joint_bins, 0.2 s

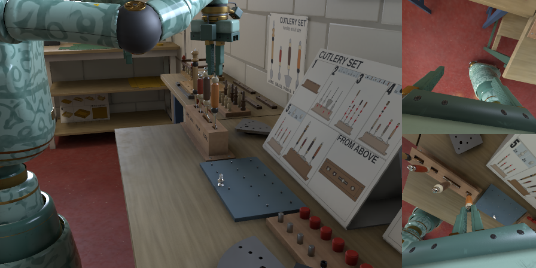R joints 90 27 -65 79 131 -139 -125, 568 -170 222, 1 0 -100, 74 -68 0, 11. L joints 92 73 -77 127 -128 118 -166, 387 318 190, 0 0 -100, 0 -100 0, 110. Torso joints 298. Base. Camera 295 -1134 402, 22 92 -33, 97 -24 -1

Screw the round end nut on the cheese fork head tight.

139 132 109 129 125 151 199 0 128 128 128 128 128 128 128 255 128 128 128 128
